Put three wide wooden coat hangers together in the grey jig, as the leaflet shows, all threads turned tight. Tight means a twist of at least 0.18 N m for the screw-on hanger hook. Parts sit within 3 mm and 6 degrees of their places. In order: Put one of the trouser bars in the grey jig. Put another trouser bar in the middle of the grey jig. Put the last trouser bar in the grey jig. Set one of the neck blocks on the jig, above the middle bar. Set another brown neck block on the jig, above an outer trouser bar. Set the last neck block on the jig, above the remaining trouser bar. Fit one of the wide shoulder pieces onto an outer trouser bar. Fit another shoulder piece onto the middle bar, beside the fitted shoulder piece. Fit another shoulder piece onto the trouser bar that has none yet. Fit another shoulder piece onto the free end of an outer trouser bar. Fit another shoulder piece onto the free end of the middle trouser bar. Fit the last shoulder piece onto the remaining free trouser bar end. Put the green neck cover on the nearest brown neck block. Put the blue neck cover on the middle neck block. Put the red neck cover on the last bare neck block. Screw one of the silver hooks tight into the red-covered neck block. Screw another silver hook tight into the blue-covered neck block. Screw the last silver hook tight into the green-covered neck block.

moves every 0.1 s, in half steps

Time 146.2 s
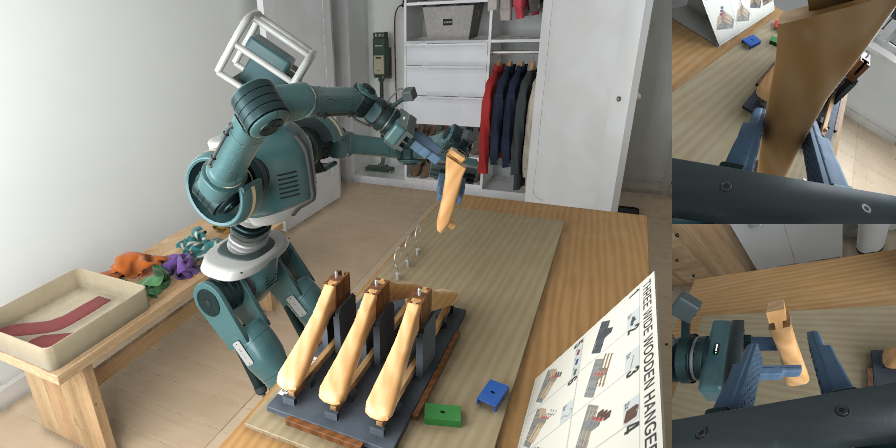C524 R556585538580560491480512403044e465544485 L562614538476544413403482518035e554615653

hold
hold
hold
R511510498501500498500
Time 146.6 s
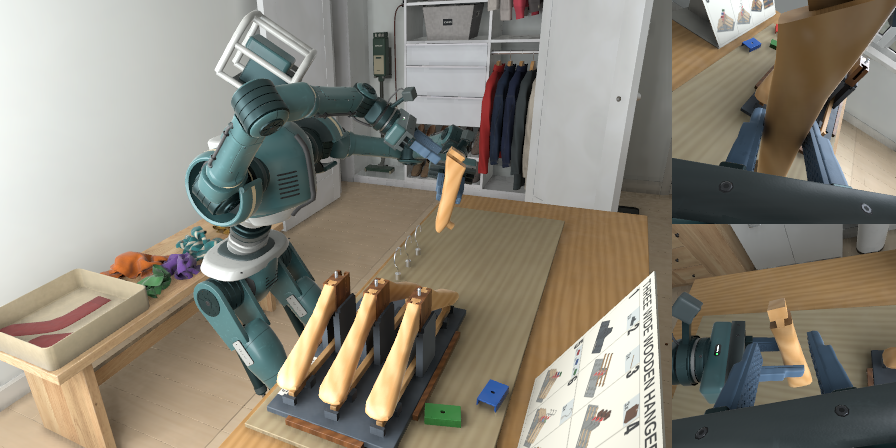C524 R556585538580560491480512403044e465544485 L562614538477543413403482517035e554615653

R525522496502500497500
R539534494
R546538494
R542532496 L500498500
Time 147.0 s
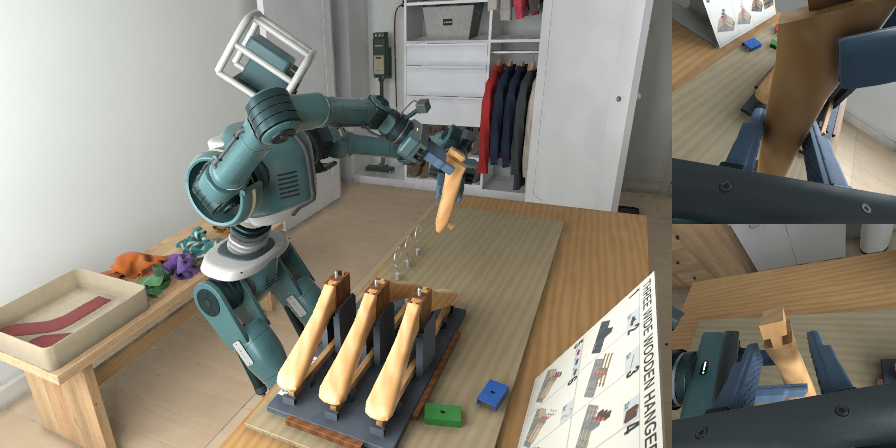C524 R565592537581559492480513403044e471548486 L562614538477543413403482517035e554615653

R528520499
R514510498
hold
hold
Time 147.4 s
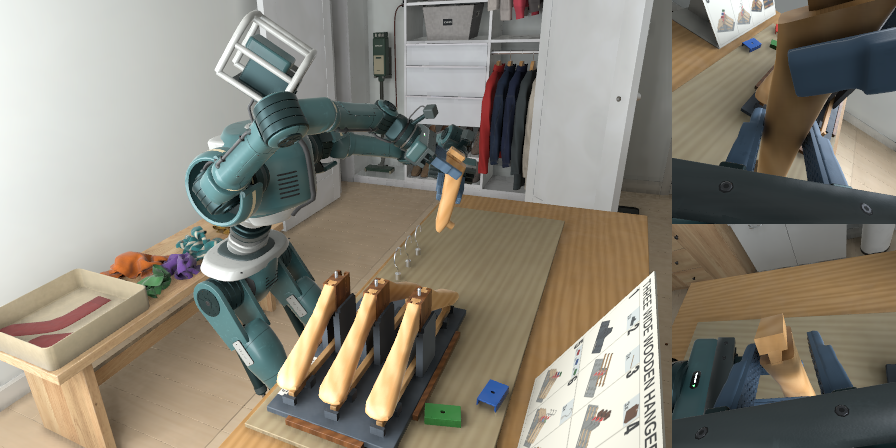C524 R568594537581559492480513403044e474550487 L562613538477543413403482517035e554615653

R499500502500500500460
R499498502500500500460
R500498500500500500460
R500500500500500500467
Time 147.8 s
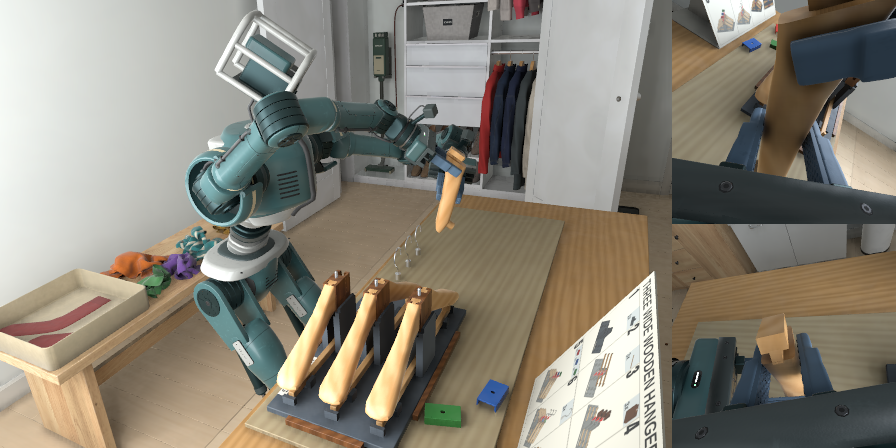C524 R567594537581559492480513403025e474550487 L562613538477543413403482517035e554615653

hold
hold
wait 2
L500500500500500500523
hold
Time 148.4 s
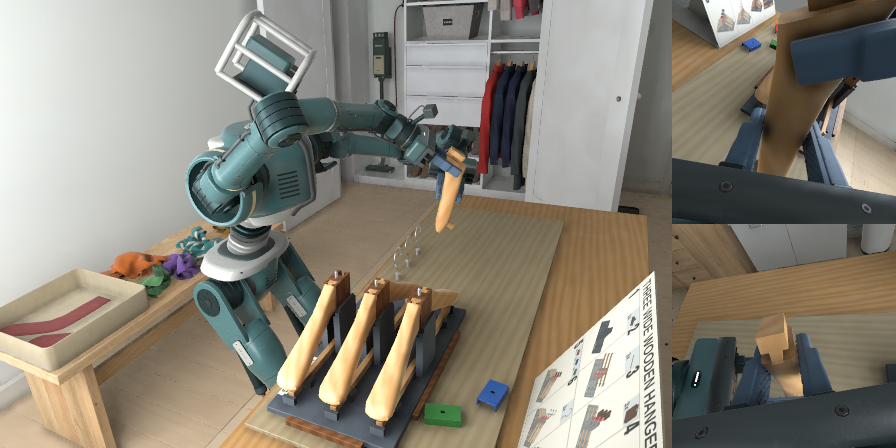C524 R567594537581559492480513403024e474550487 L562613538477543413403482517041e554615653

hold
hold
L500500500
hold
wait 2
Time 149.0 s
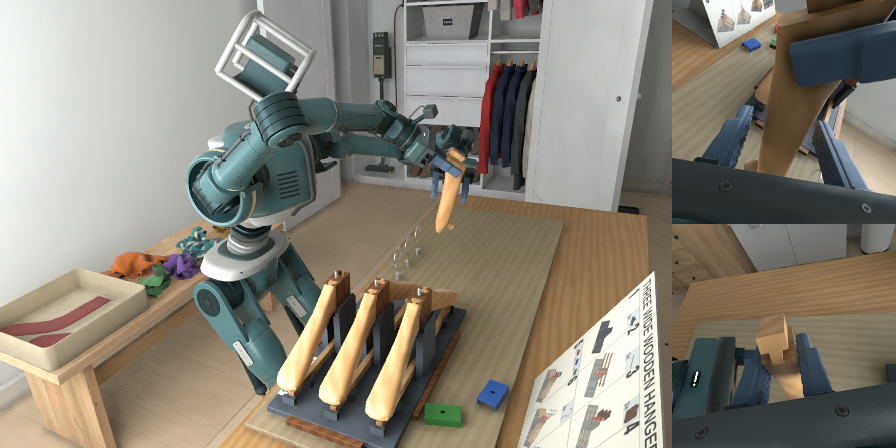C524 R568594537581559492480513403024e474550487 L562613538477543413403482517058e554615653

L505494514
L509486532
L516474556
R497500498 L519468576503500500500
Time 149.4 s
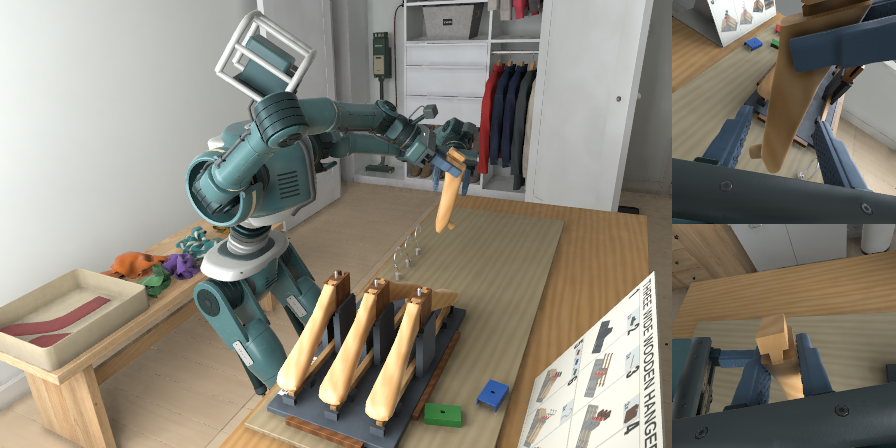C524 R568594537581559492480513403024e474550487 L565609546477543413403482517058e553613658

R487504488506508502500 L523480597516498495500
R470510473512522507500e483492493 L524500612532496491500
R444520451522540514500e473490485 L523510624540494490500
R423530433529556521500e465494474 L522514628544494488500
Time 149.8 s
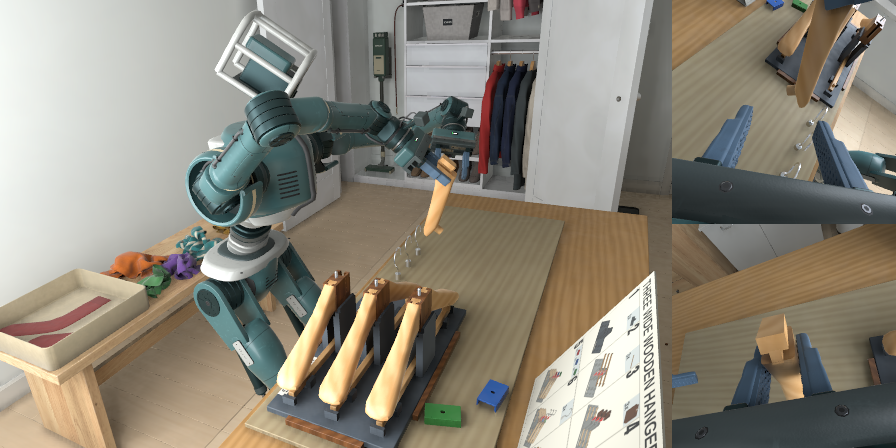C524 R561597531576564485464521409024e470549484 L569609568482560422402485511058e547606672

R409534421535564523500e458500466 L524516629546494489500
R403536419537568524500e453504463 L525518631546494489500
R409536425534566525500e454508461 L524516632547494487500
R417532434531560523500e457512464 L524514632547494487500
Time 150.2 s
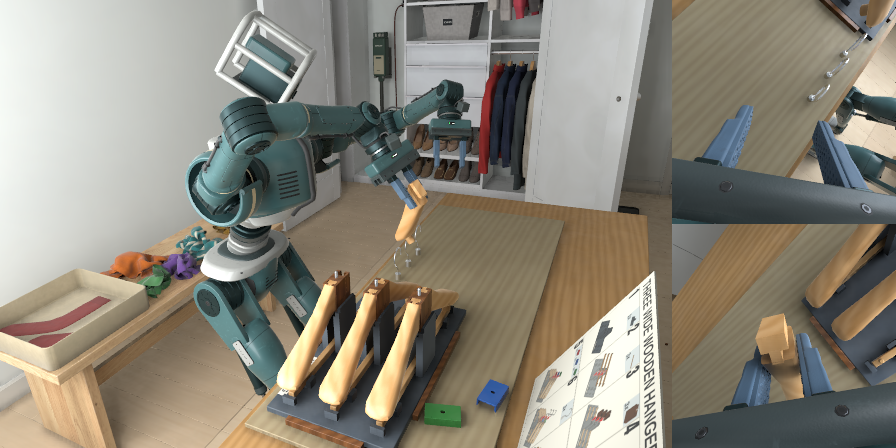C524 R539605513550582473420531448024e460550476 L575612599493586449400493501058e541600681

R427528444527552520500e459512468 L525512628544494488500
R432524447526546519500 L522510615540494490500
R422528440530554520500 L516508586530496493500
R410532434535564523500 L511506556521498495500
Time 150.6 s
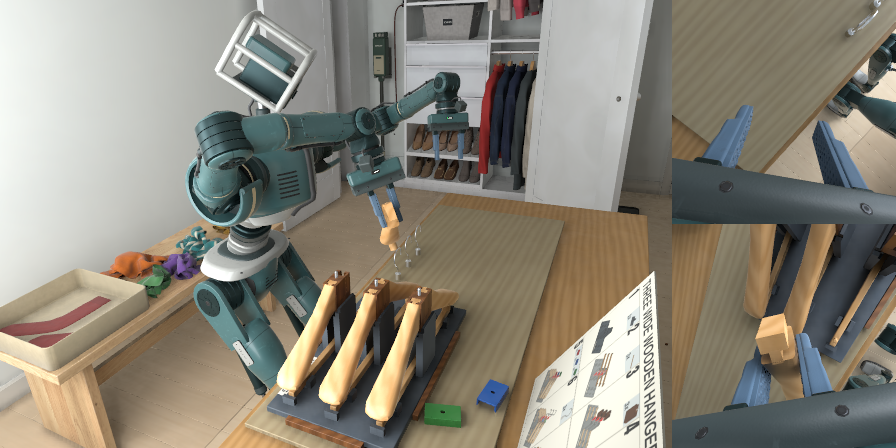C524 R523611500527594478404526490024e451554468 L578614621500596471400500497058e535597687

R403534429537568524500 L505504526
R405536430535568526500
R417538441532560524500 L502500501503500500500
R434540454527548517500e442538477
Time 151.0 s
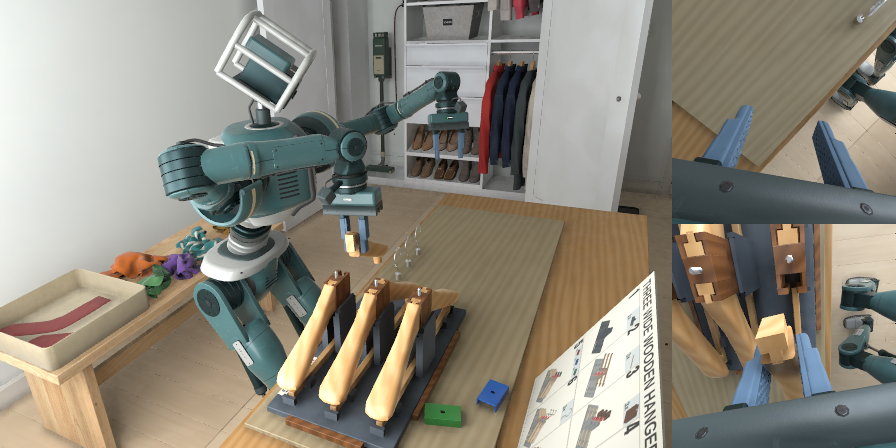C524 R506618488506600493407508535024e435564459 L579614623501597474400500497058e535597687

R463540473514528511500e465524487
R487536491
R499522502 L500502500
R500506500
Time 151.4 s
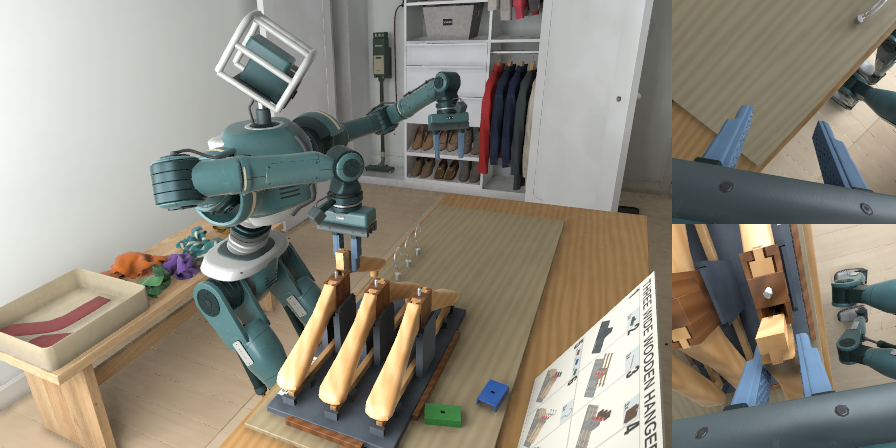C524 R501626484500600499411501546024e431568457 L579614623501597475400500497058e535597687

R500500500501500498500
hold
R500500500
R498502499
R500508497
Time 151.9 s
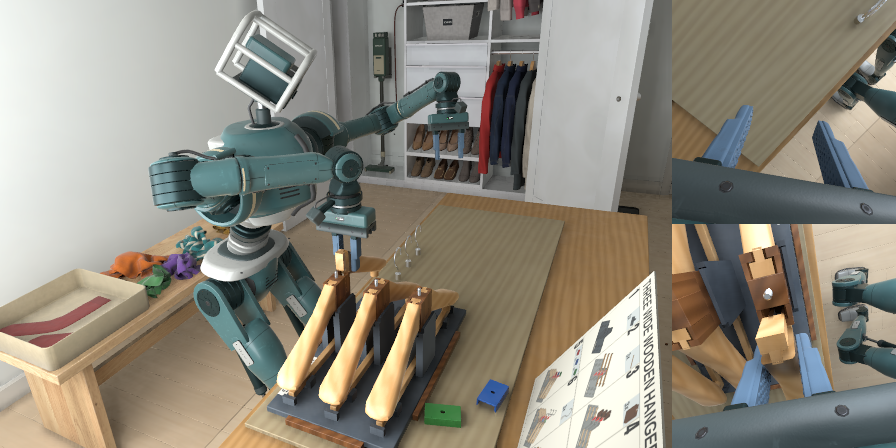C524 R501626484501600499411501546024e431568457 L579614623501597475400500497058e535597687

R500518497503500500500
R500526497
R498532499
R500532500
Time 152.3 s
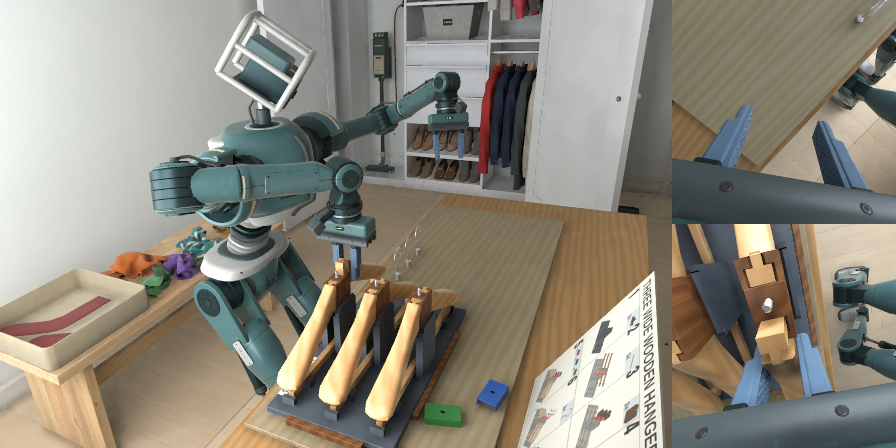C524 R501631483501600500411500546024e431570456 L579614623501597475400500497058e535597687

R500528500
R500522500
R500518500
R500514500
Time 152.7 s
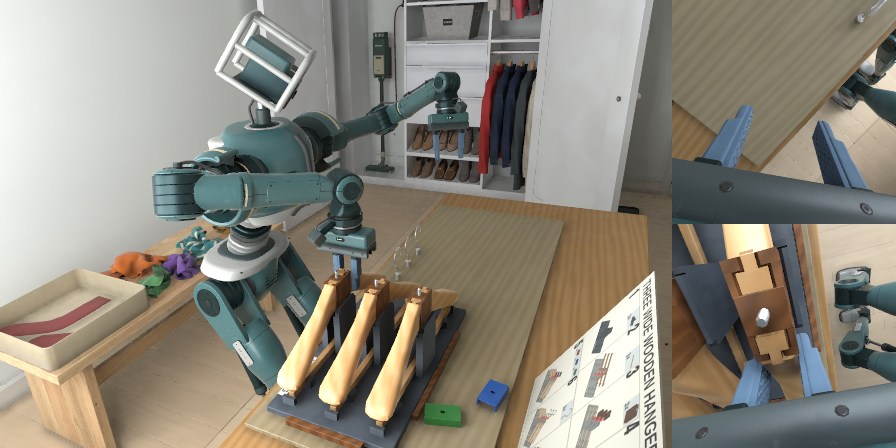C524 R501636483501600500411501546024e432572455 L579614623501597475400500497058e535597687

R500508500
hold
hold
R500502500500500500516
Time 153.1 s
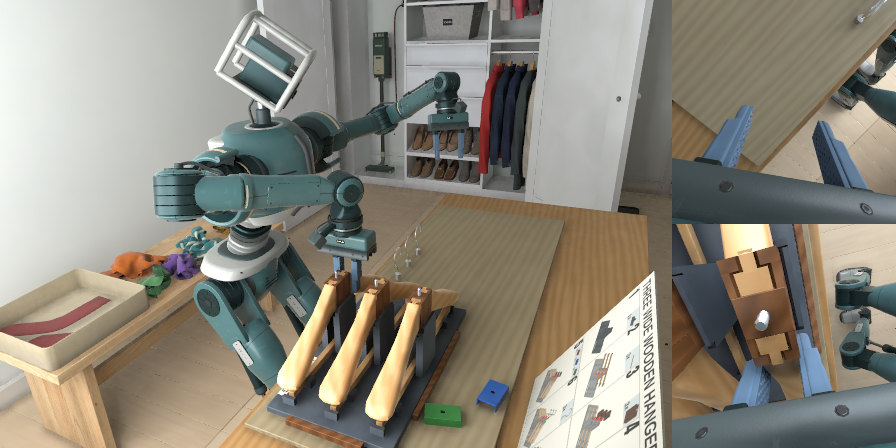C524 R501638483501600500411501546024e432572455 L579614623501597475400500497058e535597687

hold
hold
hold
hold
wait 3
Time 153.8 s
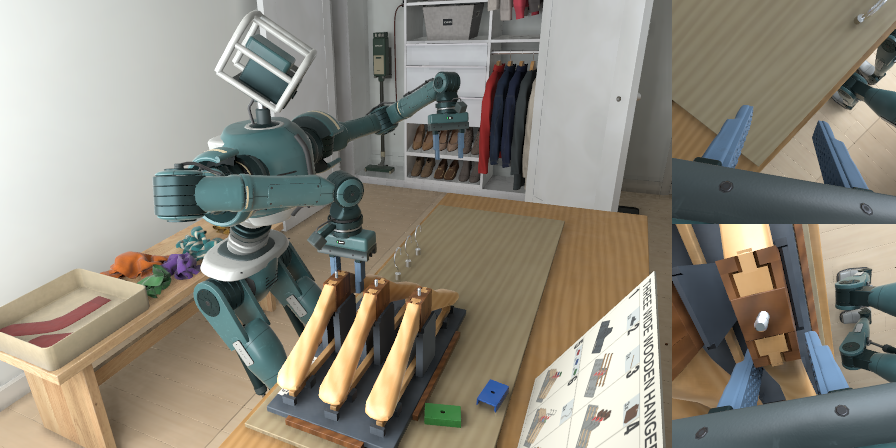C524 R501638483501600500411501546040e432573455 L579614623501597475400500497058e535597687

R500488500
R500472500
R500448500
R500430500
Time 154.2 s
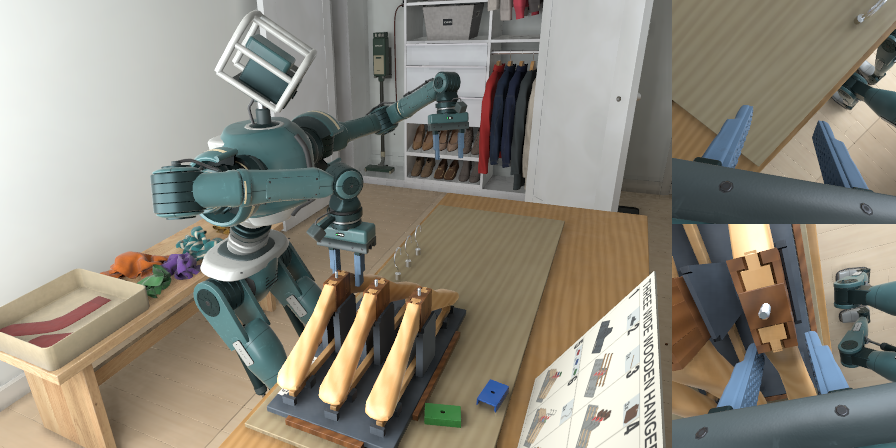C524 R501634483501600500411501546040e431571456 L579614623501597475400500497058e535597687

R500420500e496470512
R500422500e496468512
R502442501
R500464500
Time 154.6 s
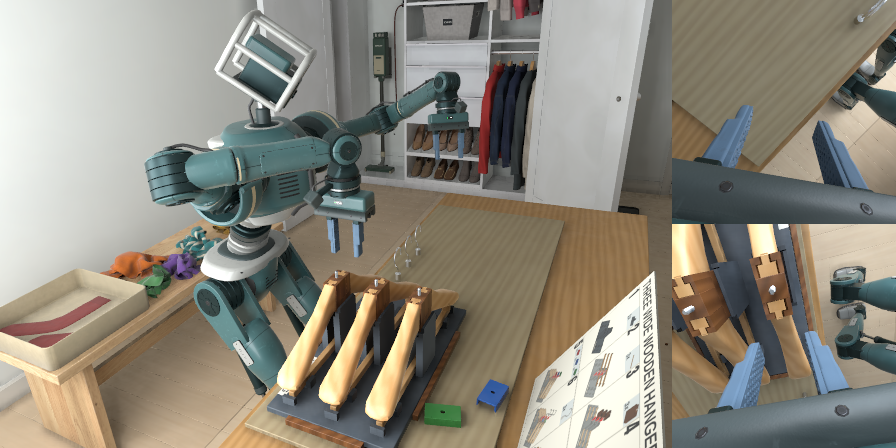C524 R501616483501600500411501546040e430565458 L579614623501597475400500497058e535597687

R500484500
R500494500
hold
hold
hold
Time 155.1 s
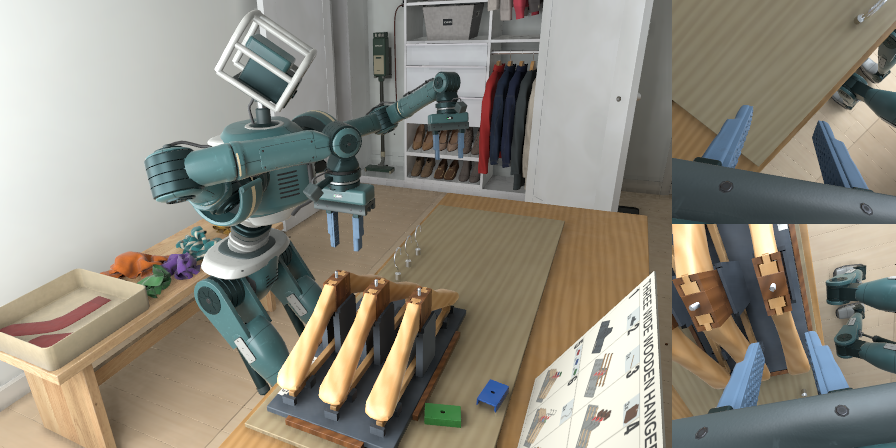C524 R501614483501600500411501546040e430565458 L579614623501597475400500497058e535597687

B500498502
B499493506
B498488510
B497483514
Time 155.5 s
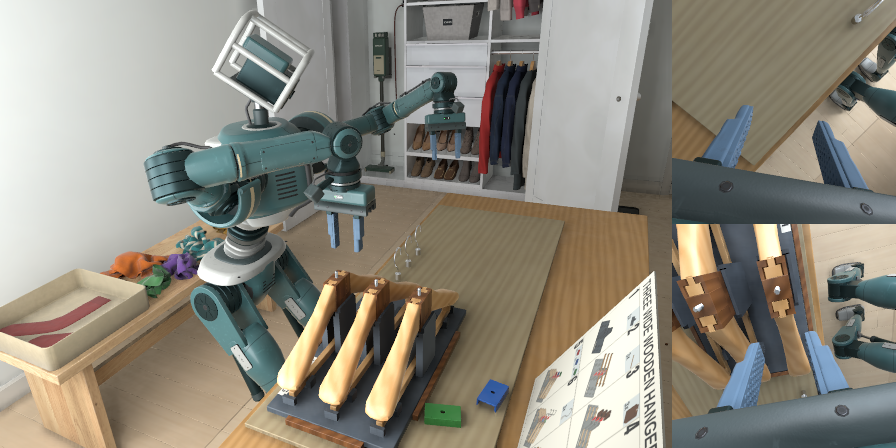C524 R501614482501600500411501545040e431565456 L577615623501597475400500495058e532597687

B496479517
B496475521
B496471524
B495468527
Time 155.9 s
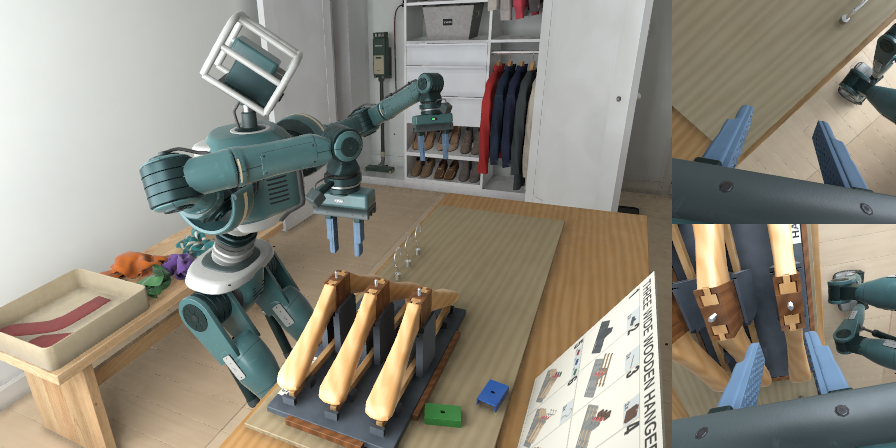C524 R501614477501600500408501538040e432565447 L567614622503597475401500488058e519597683

B495466528
B495464530
B495463531
B494462532
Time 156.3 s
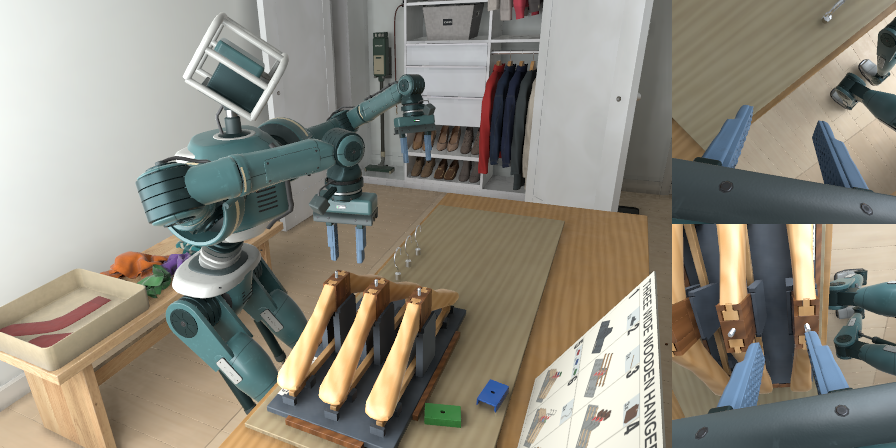C524 R501614469501600500405501530040e436565433 L554614620506597475402500479058e501597677

B494462531
B495463530
B495465529
B495468528
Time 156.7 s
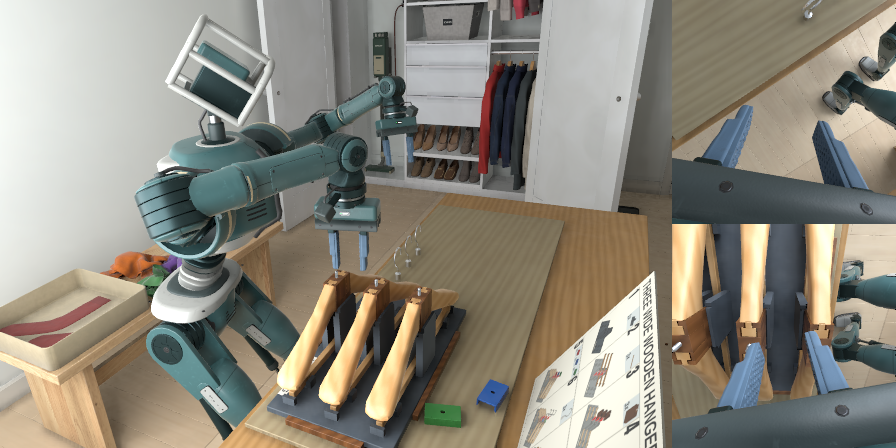C524 R502614462501600500402501521040e440565420 L541614617508597476404500470058e483597668

B496470526
B496473522
B496477519
B497482516
